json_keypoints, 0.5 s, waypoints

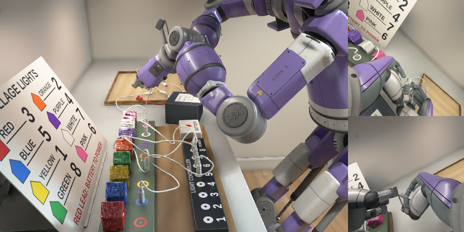R 507 -144 122, 48 66 -58, 81 -59 0, 0, tips 17 37 106, 19 55 108, 6 45 63, -11 43 56. L 507 -131 157, 16 -87 -46, -70 -43 57, 13, tips 18 -28 106, 18 -67 107, 6 -44 75, -10 -41 66. Base. Camera 464 893 465, -4 -92 -40, -100 5 -1
{"right": {"points": [449.4, -222.6, 191.6, 499.4, -138.0, 122.1, 515.5, -149.8, 122.1], "thumb": [17.1, 36.7, 105.6], "index": [18.9, 55.1, 108.2], "middle": [6.5, 45.0, 62.6], "ring": [-10.8, 42.8, 55.7]}, "left": {"points": [487.1, -26.4, 211.4, 495.3, -138.4, 165.9, 518.2, -124.3, 147.2], "thumb": [17.7, -27.5, 106.0], "index": [17.7, -66.8, 107.4], "middle": [6.4, -43.6, 74.6], "ring": [-9.9, -40.6, 66.1]}, "base": [0.0, 0.0, 0.000]}

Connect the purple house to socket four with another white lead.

{"right": {"points": [449.5, -222.7, 191.6, 499.4, -138.0, 122.1, 515.5, -149.9, 122.1], "thumb": [20.4, 56.7, 93.2], "index": [22.7, 35.4, 93.6], "middle": [6.5, 44.2, 63.1], "ring": [-10.8, 42.8, 55.6]}, "left": {"points": [489.3, -40.0, 189.5, 498.8, -152.6, 146.0, 521.3, -138.8, 127.4], "thumb": [17.7, -27.9, 106.3], "middle": [6.4, -43.6, 75.0], "ring": [-9.9, -40.7, 66.3]}, "base": [0.0, -0.2, 0.000]}
